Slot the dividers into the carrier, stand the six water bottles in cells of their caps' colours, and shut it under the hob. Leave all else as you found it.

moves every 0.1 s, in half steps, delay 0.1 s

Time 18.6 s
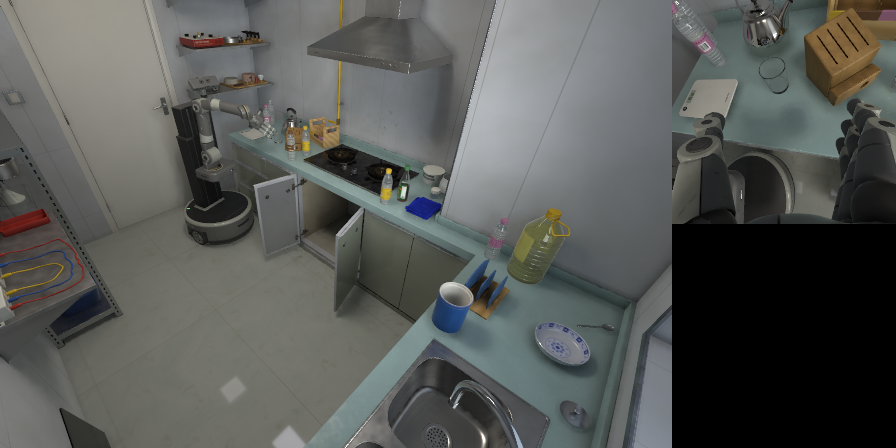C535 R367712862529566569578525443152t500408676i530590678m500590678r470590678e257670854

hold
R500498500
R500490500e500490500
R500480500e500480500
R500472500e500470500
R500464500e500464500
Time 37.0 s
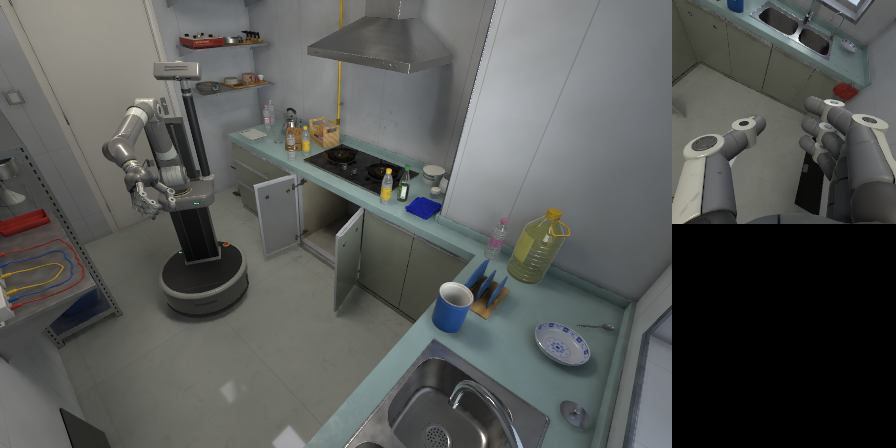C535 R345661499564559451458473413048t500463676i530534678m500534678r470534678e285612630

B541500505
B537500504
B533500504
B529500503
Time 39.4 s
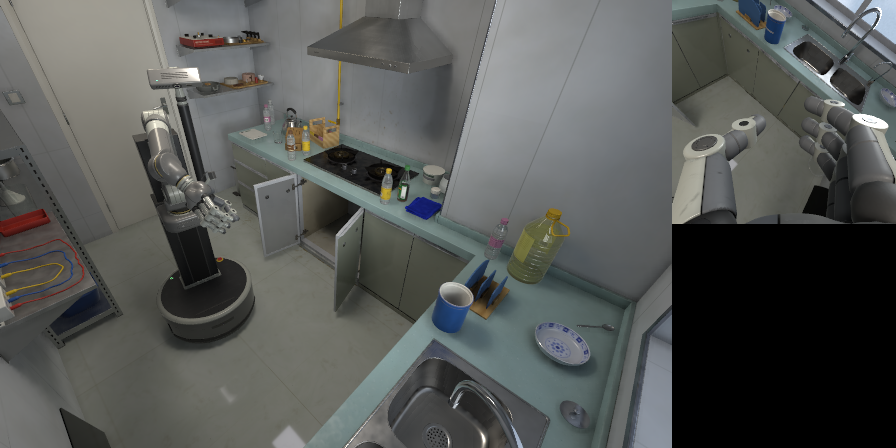C535 R418661487577559476491473404048t500463676i530534678m500534678r470534678e318612588

B526502563
B527502566
B528502570
B529502573
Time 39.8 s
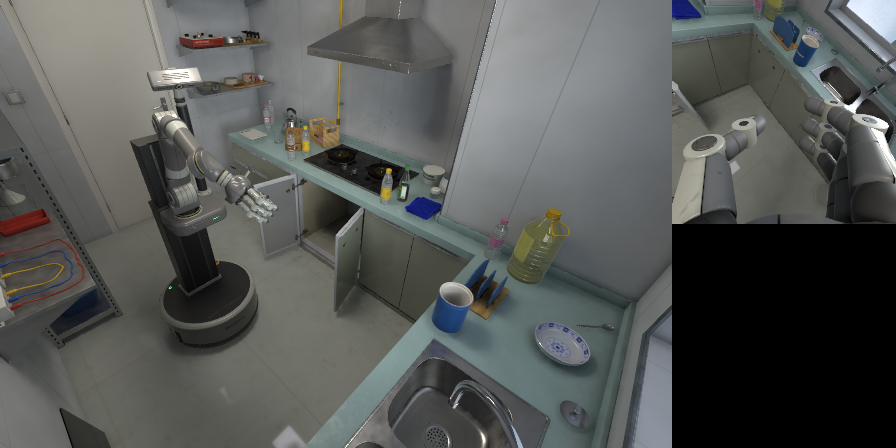C535 R447661504580559491508473404048t500463676i530534678m500534678r470534678e328612586

B530503575
B531503578
R501500502 B532503577
B533503578
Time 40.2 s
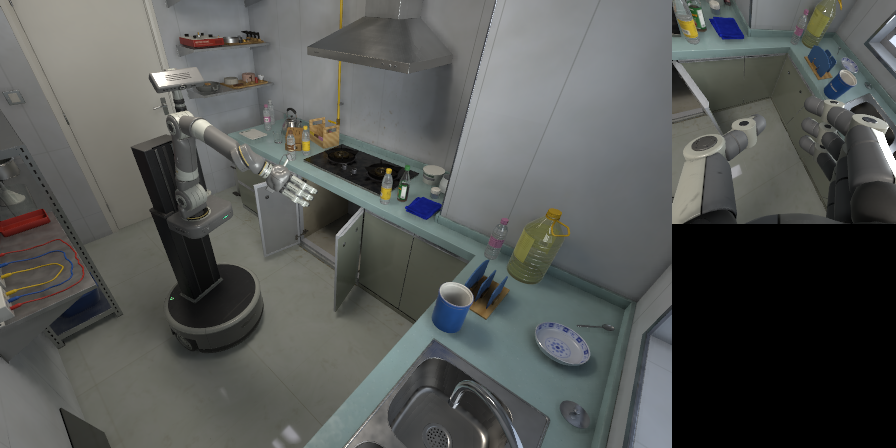C535 R484661539580559512534473410048t500463676i530534678m500534678r470534678e349612585

B533503580
B533503582
B533503583
B533503582
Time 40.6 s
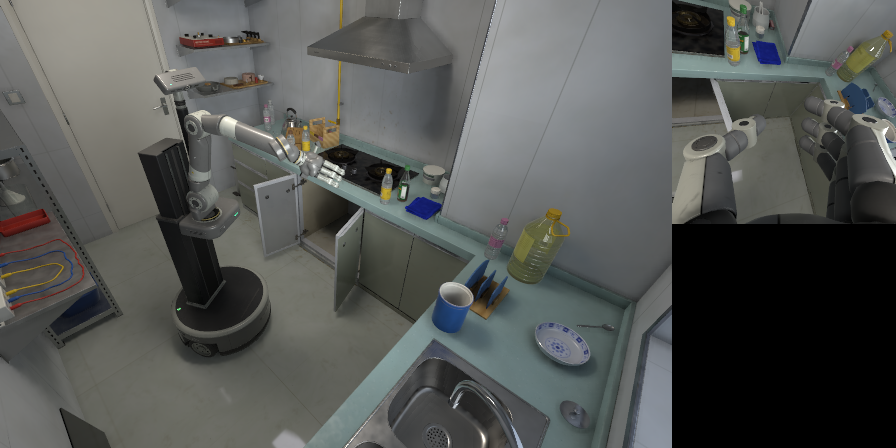C535 R506661574575559530553473420048t500463676i530534678m500534678r470534678e362612588

B533503582
B533503582
B532503581
B532503580
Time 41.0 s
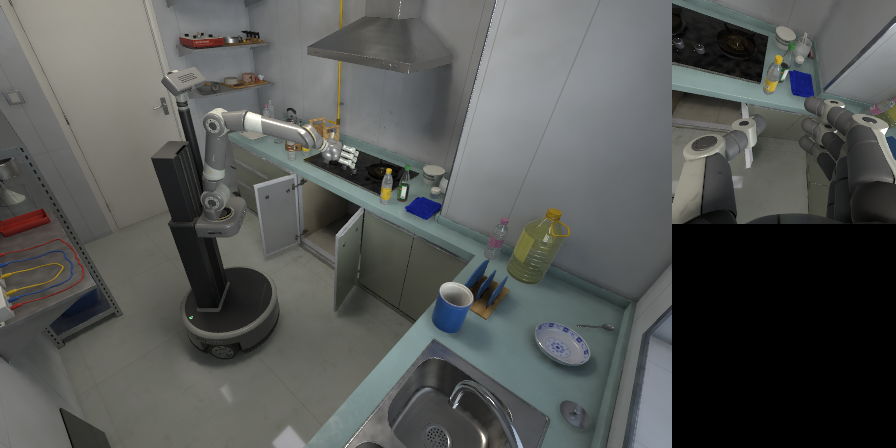C535 R523661626563559550574473439048t500463676i530534678m500534678r470534678e382612599

B532504579
B531503577
B530503573
B529503571
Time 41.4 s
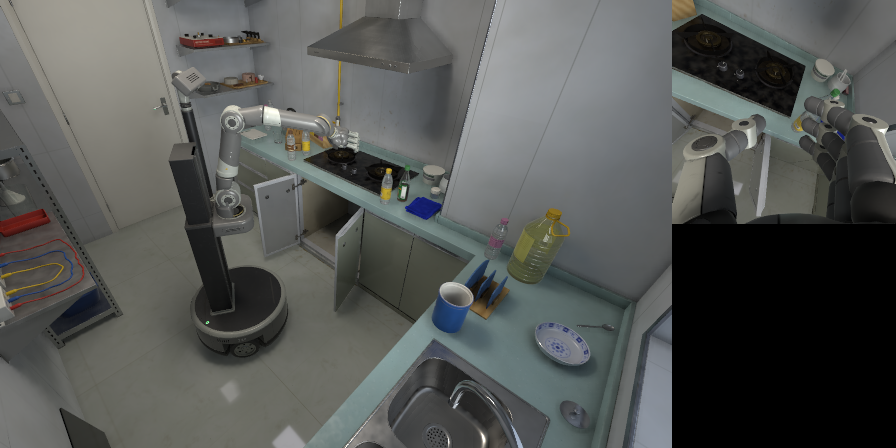C535 R524661667550559563586473457048t500463676i530534678m500534678r470534678e392612608

B529503569
R500500500 B528503565
B526503562
B525503558
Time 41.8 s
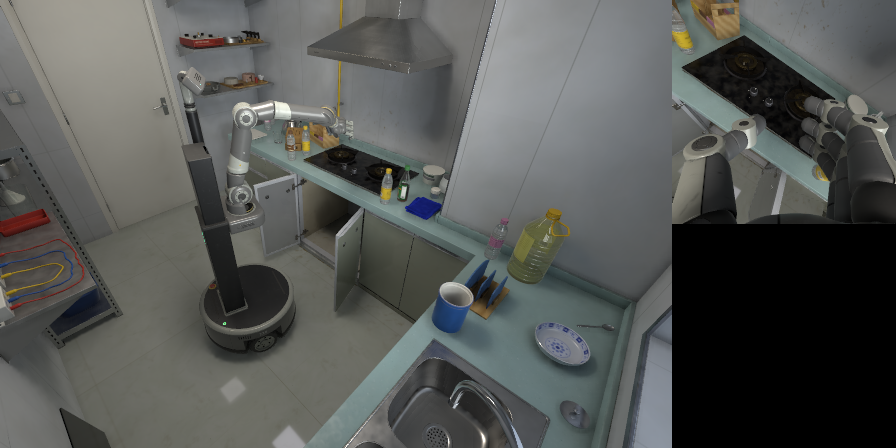C535 R516661709534559573594473478048t500463676i530534678m500534678r470534678e401612622

B523502554
B522502549
B521502547
R500498500 B519502543
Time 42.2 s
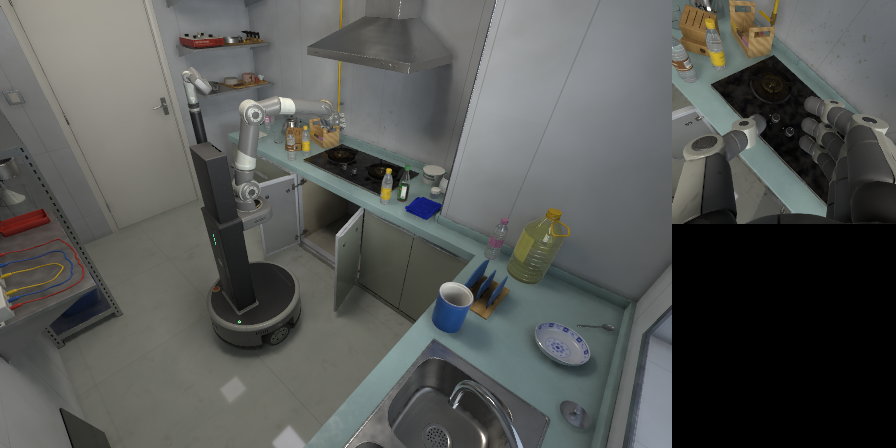C535 R502661742520559578596473496048t500463676i530534678m500534678r470534678e406612634

B517502539
B515502536
R501500498 B514501531
B512501527
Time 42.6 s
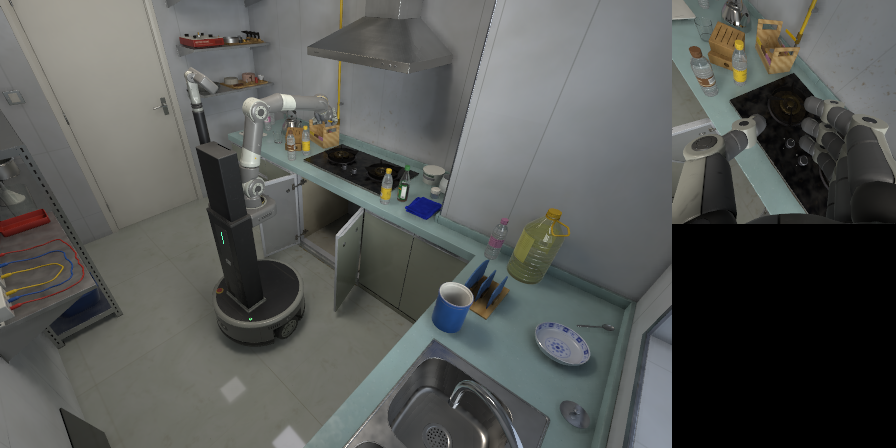C535 R487661766508559580596473511048t500463676i530534678m500534678r470534678e409612645

B510501524
B508501521
B507501517
R502500499 B505501512
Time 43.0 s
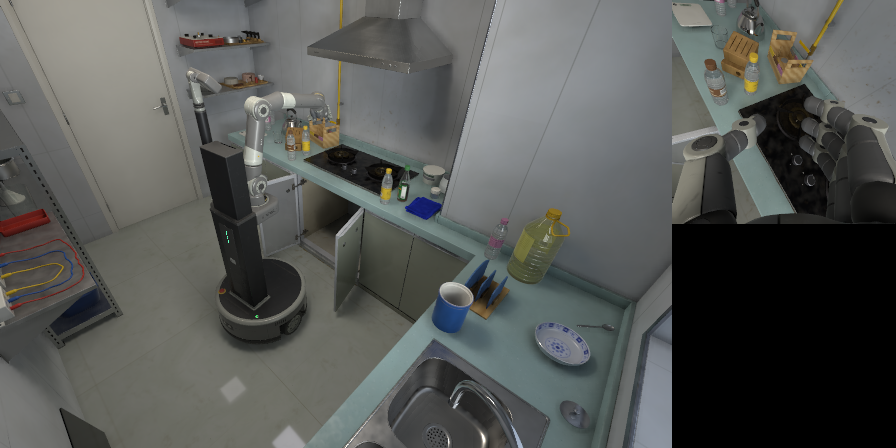C535 R479661776502559581595473518048t500463676i530534678m500534678r470534678e409612650

B503501508
hold
hold
B500500500
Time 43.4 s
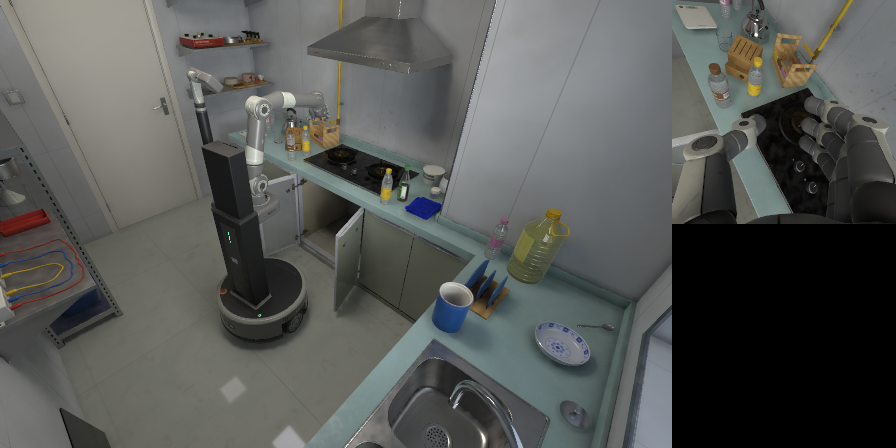C535 R478661779500559581594473519048t500463676i530534678m500534678r470534678e409612651

B504500499
B512500497
B523500492
B535499484
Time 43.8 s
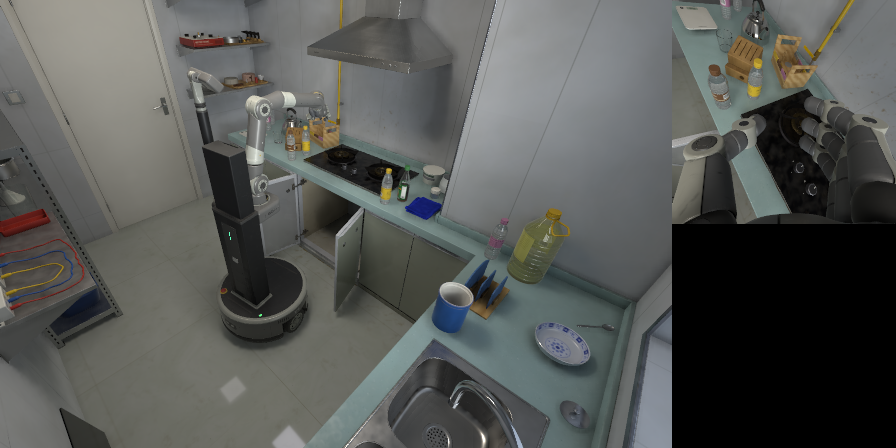C535 R478661782500559581594473520048t500463676i530534678m500534678r470534678e412612656

B545499478
R504502501 B553498477
B558498476
B562497477
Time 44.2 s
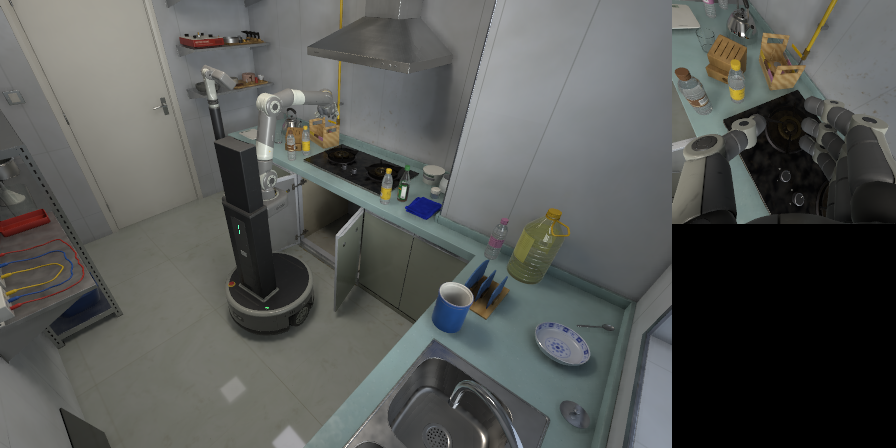C535 R494661793503559581595473516048t500463676i530534678m500534678r470534678e422612668

R502500501 B563497478
B562497480
B559497482
R498500499 B553497485
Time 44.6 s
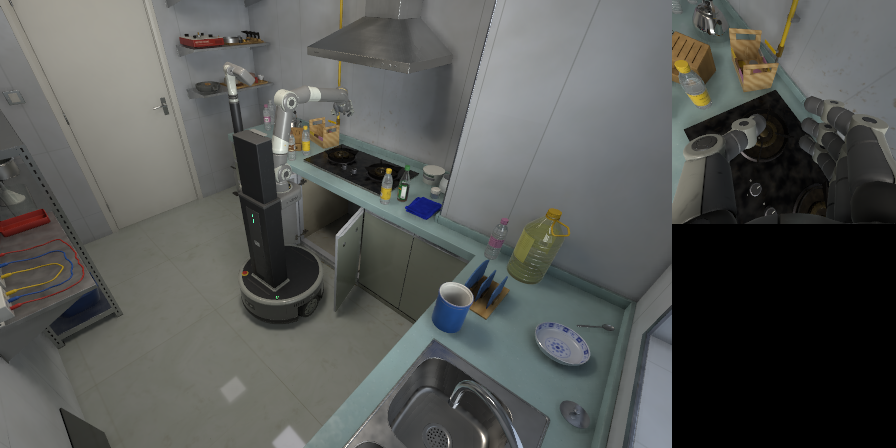C535 R524661811508559580596473510048t500463676i530534678m500534678r470534678e446612693

B545498489
B536498493
B526498495
B514498498
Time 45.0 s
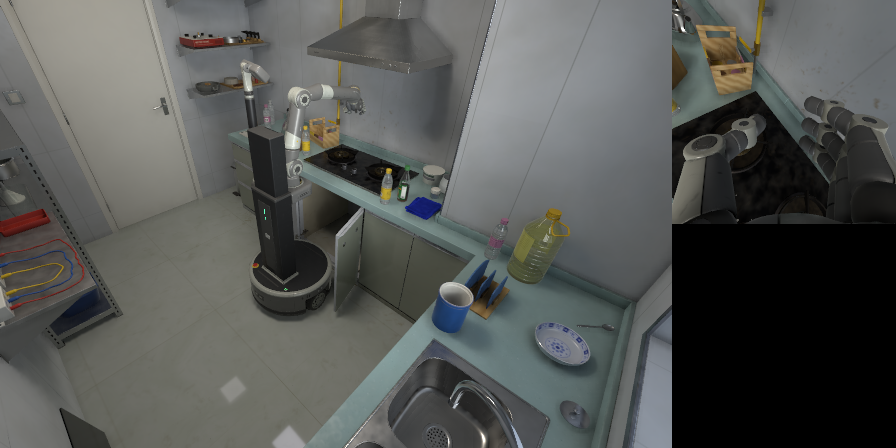C535 R543661821512559580596473506048t500463676i530534678m500534678r470534678e458612705

hold
hold
hold
hold
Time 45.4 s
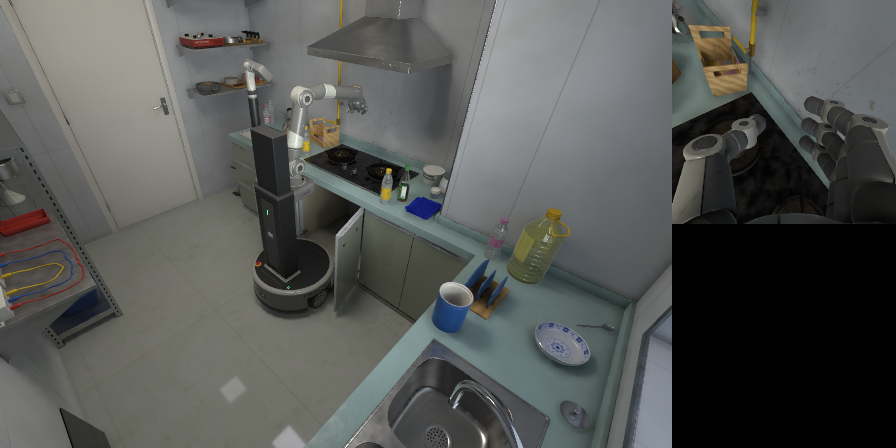C535 R543661822511559580596473506048t500463676i530534678m500534678r470534678e459612705

hold
hold
R490508512499492498500 B500500500
R480516526497484495500
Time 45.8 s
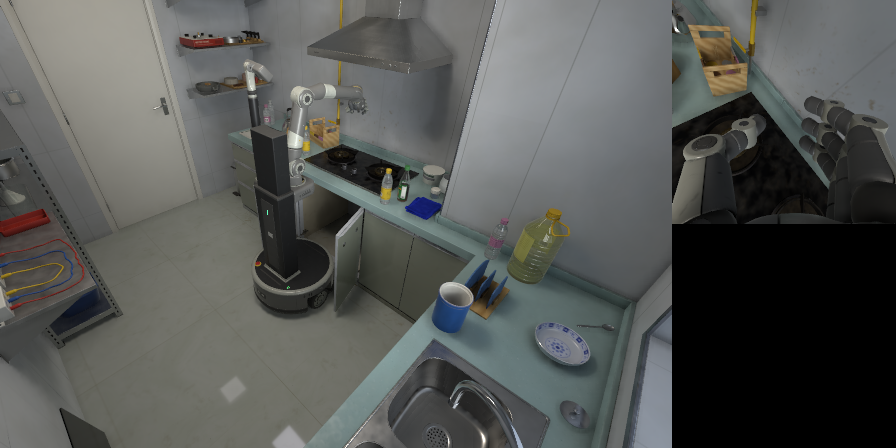C535 R544661822512559580596473506048t500463676i530534678m500534678r470534678e459612705

R472526542496476493500
R463534550496468491500
R459538557497464489500
R456538560496462486500
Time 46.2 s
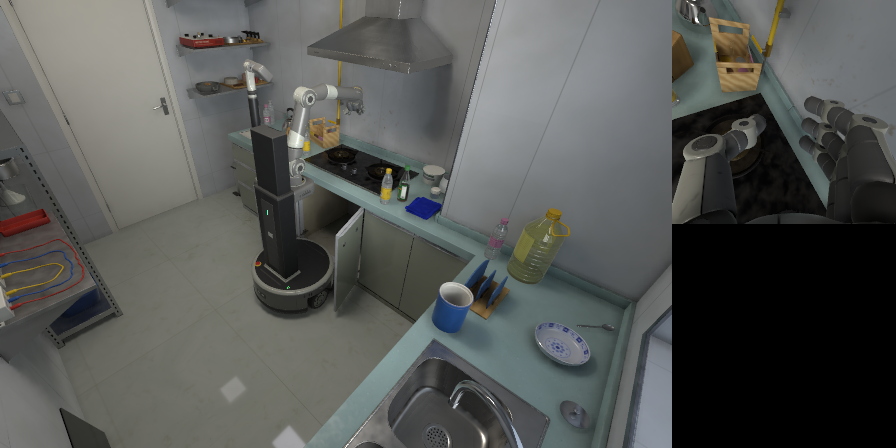C535 R537667830500561579592468524048t500463676i530534678m500534678r470534678e463614711

R458538563496462484500
R460540563498462485500
R462540562500464485500
R464538563500464484500
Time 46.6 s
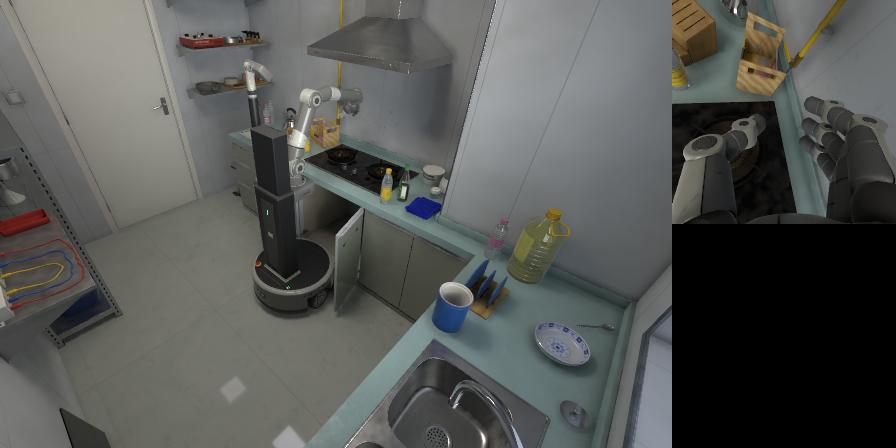C535 R527675844484564575576460550048t500463676i530534678m500534678r470534678e470619721

R462536562501464482500
R463538560501464480500
R465536559504466478500
R467534557506468479500
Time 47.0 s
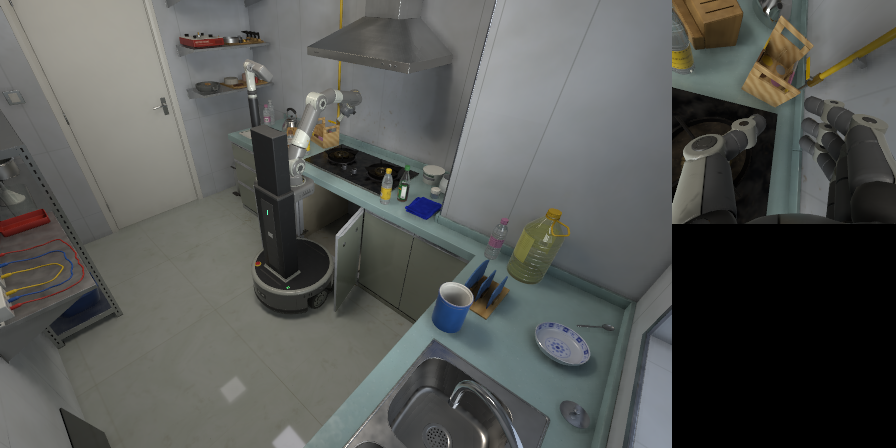C535 R517685860472567569549449570048t500463676i530534678m500534678r470534678e478628735

R470530554506468477500
R470526550508468477500
R473522544510470478500
R476518541511470476500
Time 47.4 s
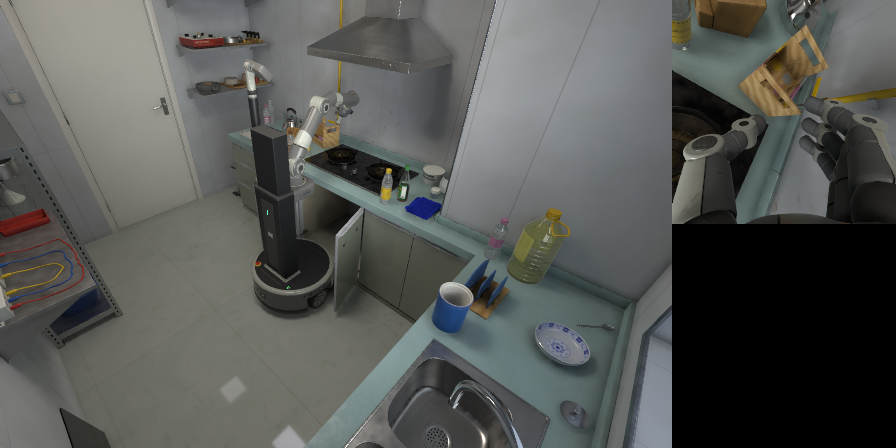C535 R510692871467569564520439576048t500463676i530534678m500534678r470534678e482635744

R479514540513470477500
R479512538517470478500
R484510535516470480500
R485510533517470482500
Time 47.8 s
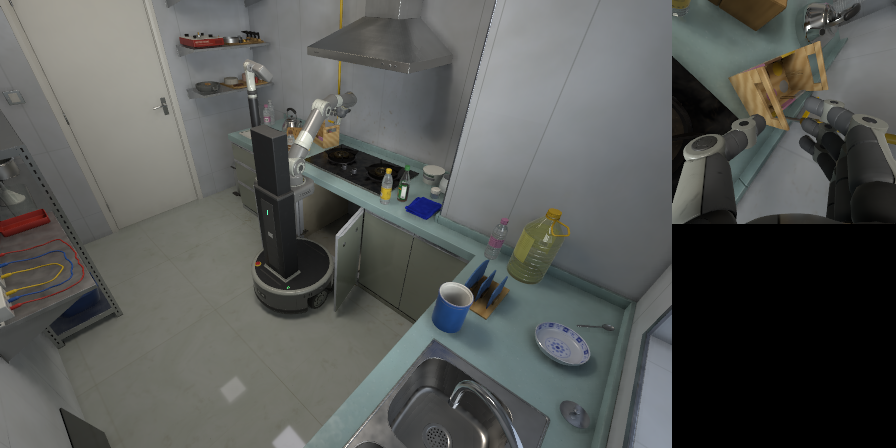C535 R506695879465569564494430572048t500463676i530534678m500534678r470534678e484640748

R485514531517472484500
R489520526517476484500
R490526520513482489500
R495530511508488494500
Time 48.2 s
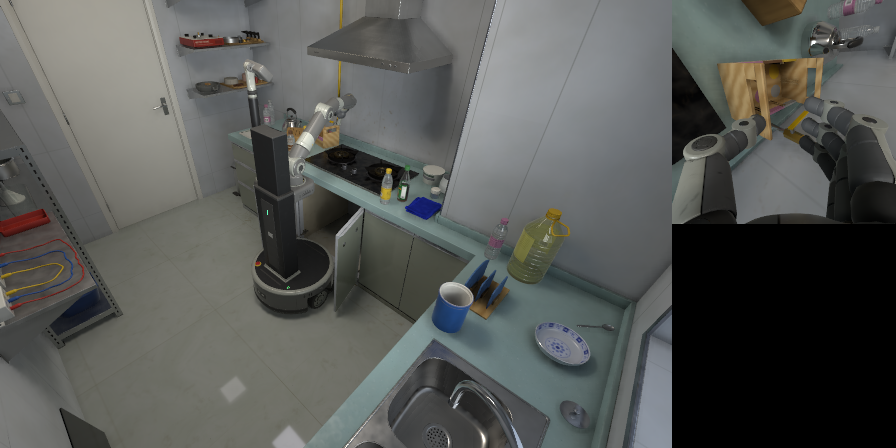C535 R502698886460566564470425558048t500463676i530534678m500534678r470534678e487647753

R499520504
hold
R498498499
hold
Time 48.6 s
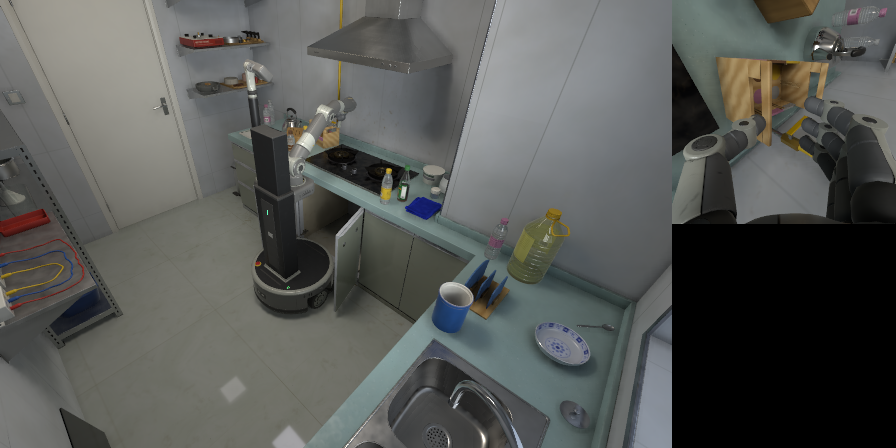C535 R502702888458565564465424554048t500463676i530534678m500534678r470534678e488650755

hold
hold
R499520504
R496544507
R495556511502498501500
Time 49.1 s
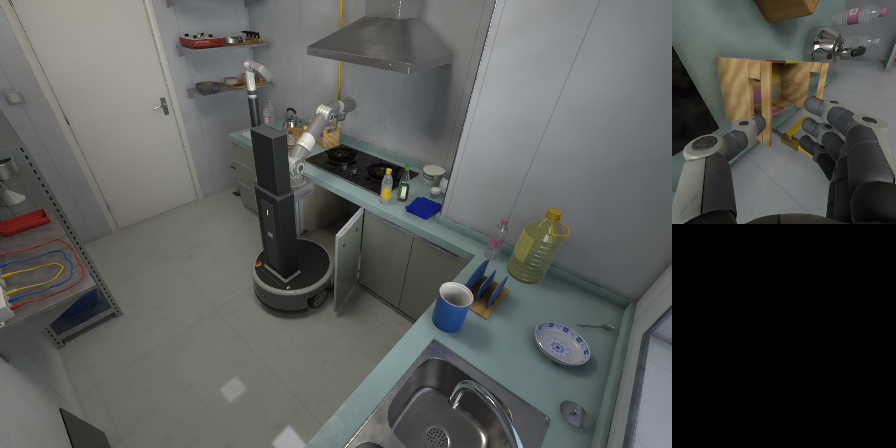C535 R501704888458565564465424554048t500463676i530534678m500534678r470534678e489650755

R494556513
R491542516
R485524523
R483508524
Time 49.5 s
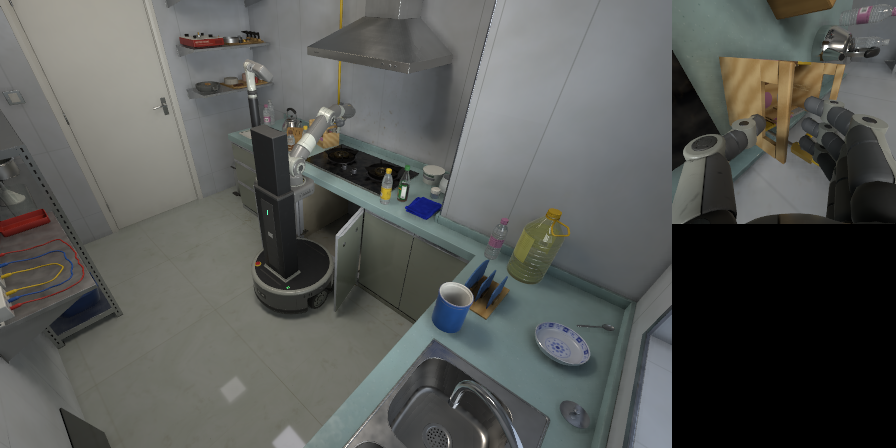C535 R500715891457564564464423553048t500463676i530534678m500534678r470534678e490655758

R485504523t500504500i500495500m500495500r500495500
R492504514t500505500
R496506505t500509500i500491500m500491500r500491500
R500506500t500505500i500495500m500495500r500495500
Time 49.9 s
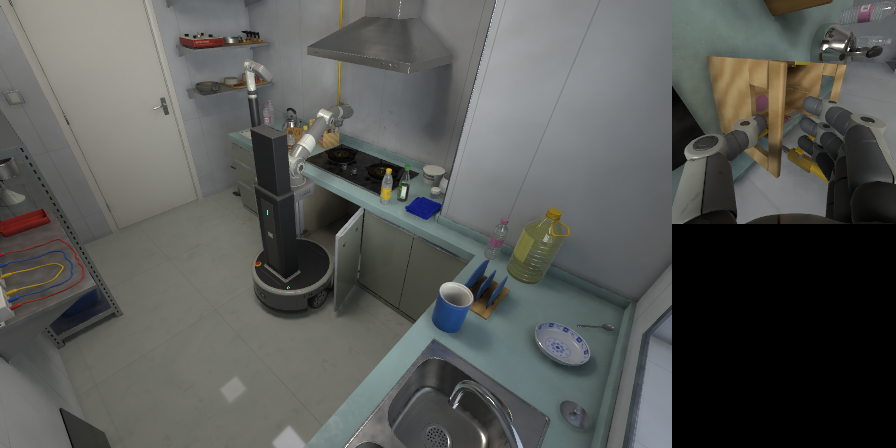C535 R497717896457564564464423553040t500467676i530530678m500530678r470530678e489659761

R500506500t500505500i500495500m500495500r500495500
R500506500t500505500i500495500m500495500r500495500
R500502500i500495500m500495500r500495500
Rt500505500i500495500m500495500r500495500
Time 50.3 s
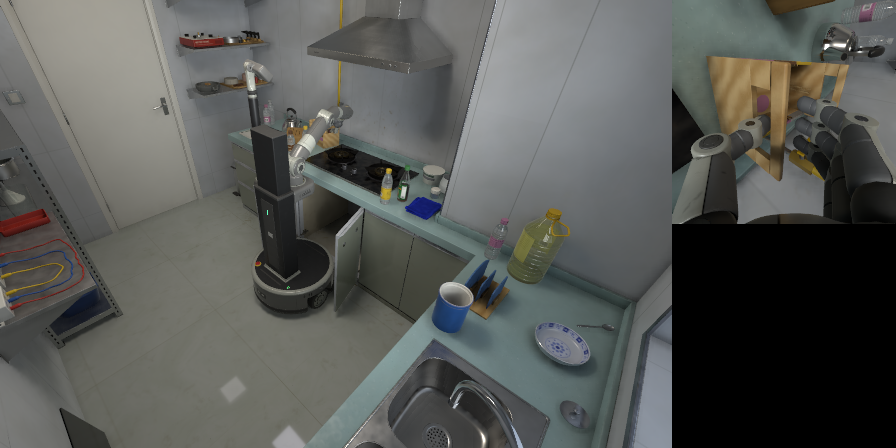C535 R497718896458564564464423553029t500472676i530524678m500524678r470524678e489659761

Rt500505500i500495500m500495500r500495500
Rt500505500i500495500m500495500r500495500
Rt500505500i500495500m500495500r500495500
Rt500499500i500495500m500495500r500495500
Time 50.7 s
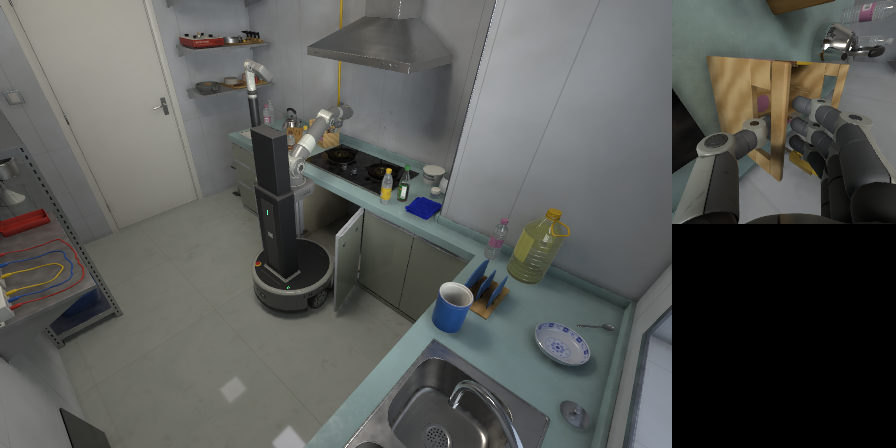C535 R497718896458564564464423553016t500478676i530518678m500518678r470518678e489659761

Ri500495500m500495500r500495500
Ri500494500m500494500r500494500
Ri500494500m500494500r500494500
Ri500494500m500494500r500494500
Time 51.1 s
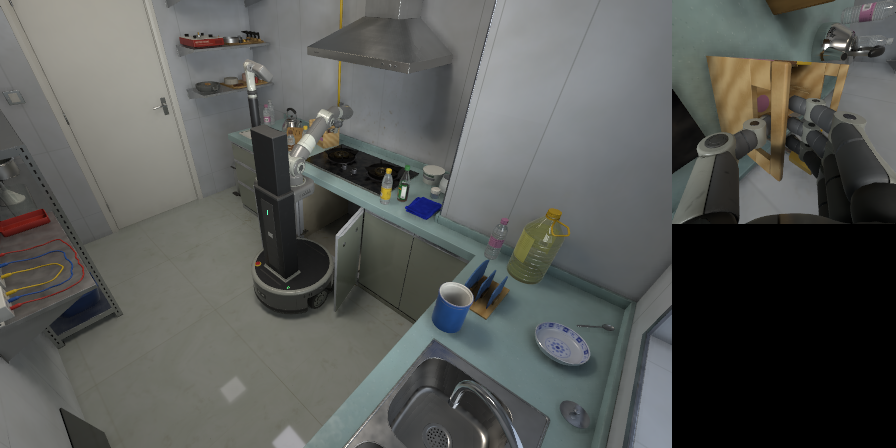C535 R497718896457564564464423553012t500477676i530512678m500512678r470512678e489659761

Rt500507498i500497498m500497498r500497498
Rt500516495i500494497m500494497r500494497
Rt500524490i500490495m500490495r500490495
Rt500523489i500490495m500490495r500490495
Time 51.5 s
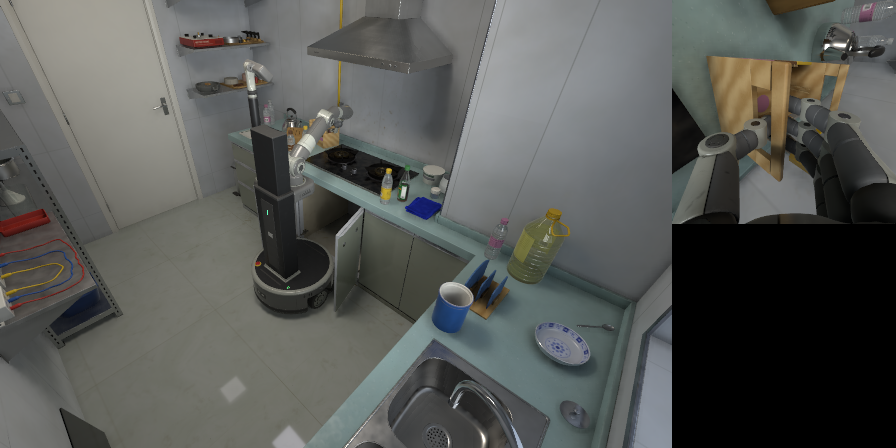C535 R497719896458564564464423553002t500481675i530506677m500506677r470506677e489659761

Rt500519491i500492497m500490496r500492497
hold
hold
R500498500507500504500t500517492i500497499m500487495r500497499
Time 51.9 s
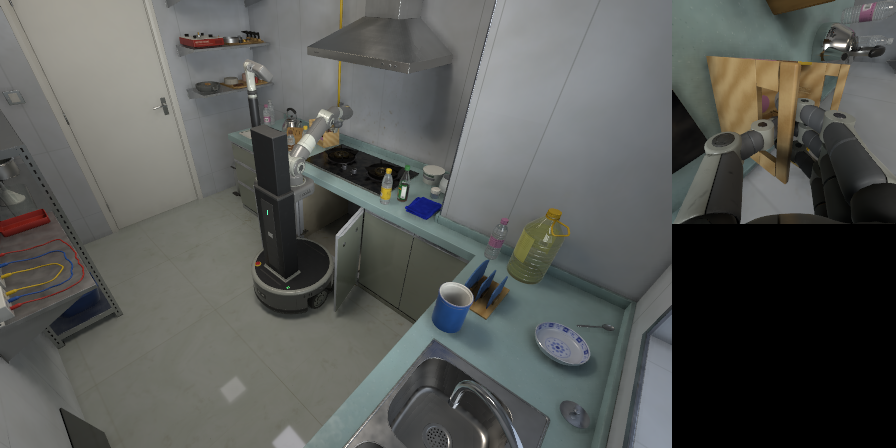C535 R496719896457564564464423553000t500489672i530498673m500507677r470497673e489659761

R498498499514500510500i500497499
R498498501521500514500m500486495e531500479
R498498501528500518500i500497499r500498499
R500498500530500521500t500517491
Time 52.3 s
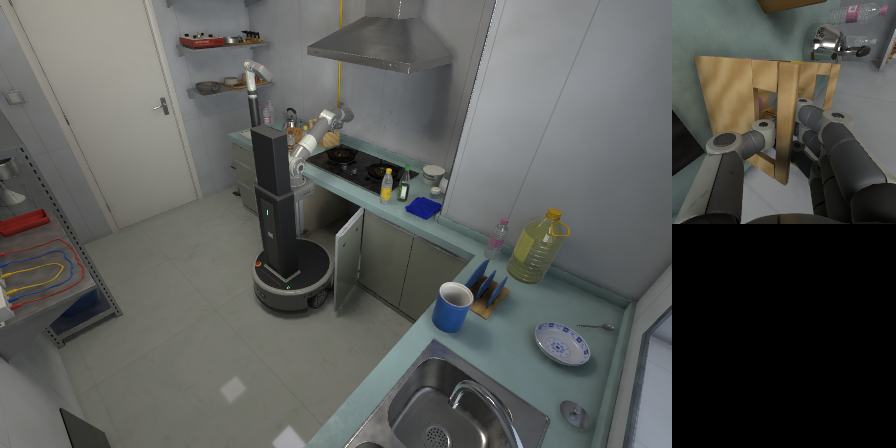C535 R496718897454554570470416545000t500490673i530496673m500507677r470496673e493659759

R501496498530500521500m500485494r500498500
R493494494528500518500i500499500
R489492489525500515500r500498500
R481492484518500511500t500517491i500499500m500484494
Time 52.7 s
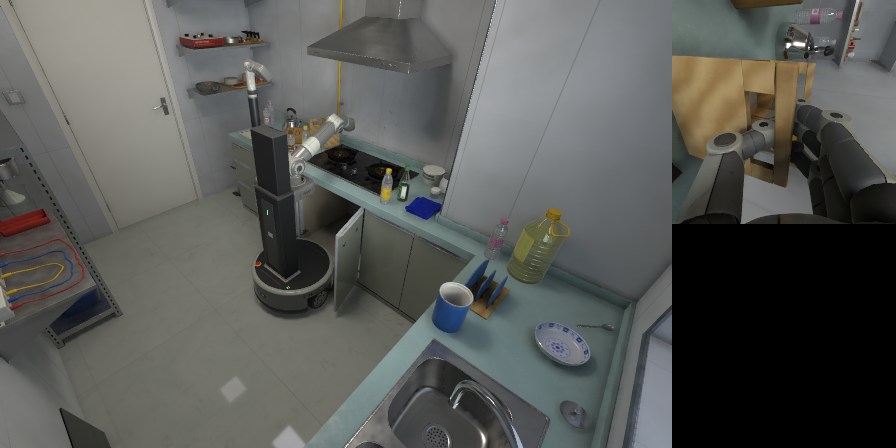C535 R495717896447528580485404523000t500490673i530495673m500507678r470494673e507665750

R474492482512500508500
R470490479509498505500i500498499e512492480
R472486480507498504500t500518491e507488481
R477474485505498504500i500497499
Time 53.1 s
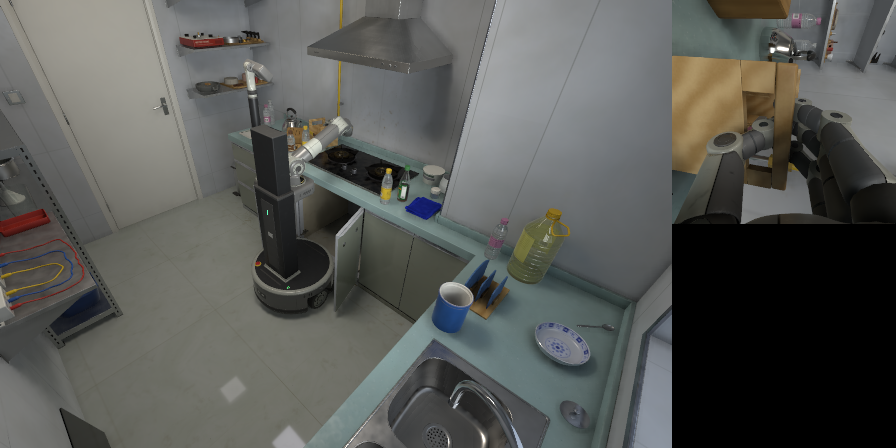C535 R490716893446519582489402515000t500490673i530496674m500507678r470493673e510665747

R484460489505498504500t500520490r500499500
R491440493r500498499
R499424498
R502416499m500485493
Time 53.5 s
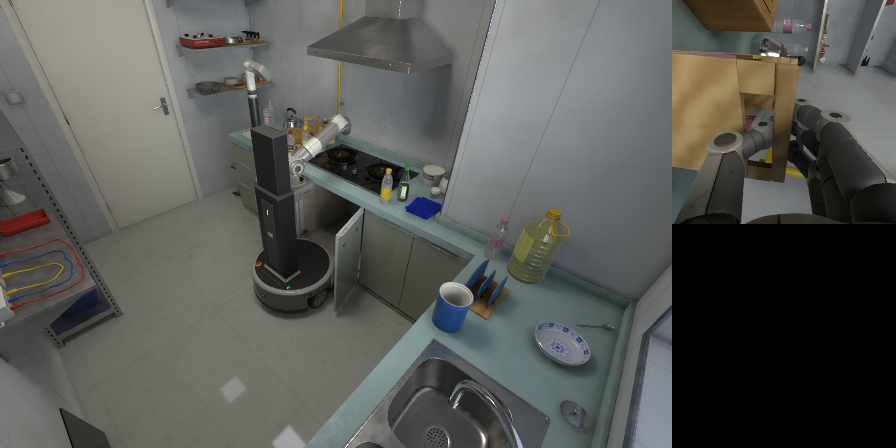C535 R486708891445516582491401513000t500488674i530495674m500506678r470494673e510660743

R500414500i500498499
R498406499
R500396500t500521488
R501394498503500503500
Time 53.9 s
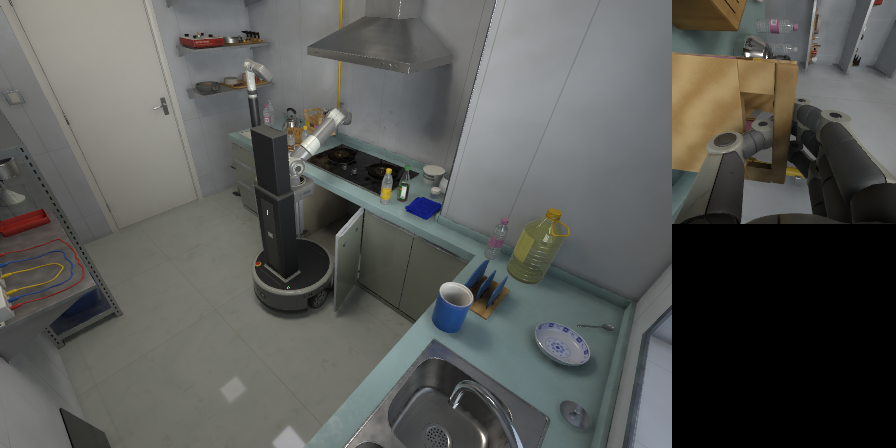C535 R487686891445517582490401514000t500489674i530495674m500506678r470494673e502648740

R501402496
R508424488502502501500i500499500
R518444474498504499500
R535452449495508496500
